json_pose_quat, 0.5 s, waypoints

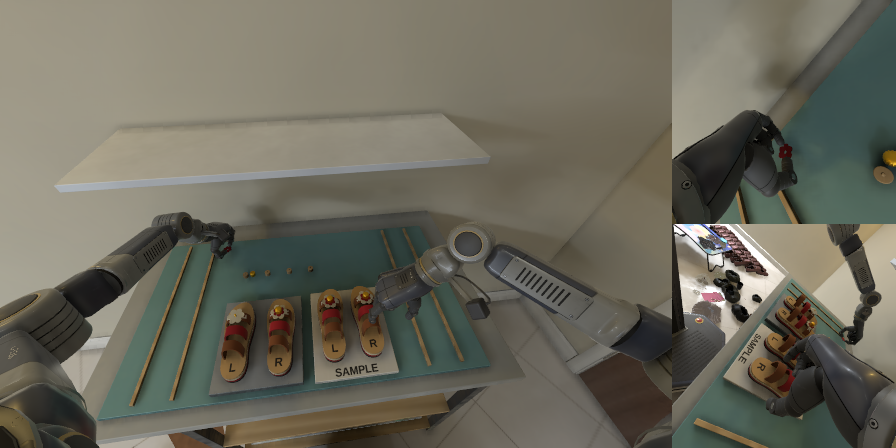R 400 -100 139, 0 0 -100, -17 99 0, 43, tips 15 7 125, 15 87 125, 7 43 74, -10 40 66, -22 39 59. L 661 384 32, 0 0 -100, -99 14 0, 11, tips 18 -28 107, 18 -64 108, 6 -44 66, -10 -40 59, -22 -41 54. Base. Camera 118 5 669, 73 4 -68, 5 -100 0
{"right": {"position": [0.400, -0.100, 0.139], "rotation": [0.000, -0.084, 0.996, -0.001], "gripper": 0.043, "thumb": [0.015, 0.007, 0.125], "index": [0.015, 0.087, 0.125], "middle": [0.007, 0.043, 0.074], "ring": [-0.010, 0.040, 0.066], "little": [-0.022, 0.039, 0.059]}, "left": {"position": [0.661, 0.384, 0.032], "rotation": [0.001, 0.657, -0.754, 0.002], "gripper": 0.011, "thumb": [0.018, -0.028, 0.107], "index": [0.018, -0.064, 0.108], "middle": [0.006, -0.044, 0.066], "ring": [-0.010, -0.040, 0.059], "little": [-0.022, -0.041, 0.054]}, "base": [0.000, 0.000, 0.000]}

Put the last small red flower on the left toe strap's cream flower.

{"right": {"position": [0.399, -0.100, 0.139], "little": [-0.021, 0.039, 0.059]}, "left": {"position": [0.585, 0.345, 0.070], "rotation": [-0.001, 0.519, -0.855, 0.002], "gripper": 0.000, "thumb": [0.018, -0.031, 0.105], "index": [0.019, -0.059, 0.107], "middle": [0.006, -0.045, 0.064], "ring": [-0.011, -0.042, 0.057], "little": [-0.021, -0.041, 0.052]}}
